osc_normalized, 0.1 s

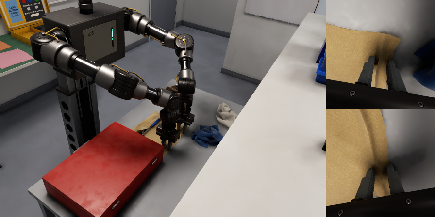R 572 -34 13, 0 0 -100, 100 -1 0, 25. L 568 126 13, 0 0 -100, 100 -1 0, 24. Base. Camera 1002 -835 941, -40 69 -60, 83 55 7

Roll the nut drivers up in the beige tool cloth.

[-0.009, 0.000, 0.006, 0.000, 0.000, 0.000, 0.61, -0.007, 0.000, 0.006, -0.001, -0.007, 0.001, 0.63, 0.000, 0.000, 0.000]
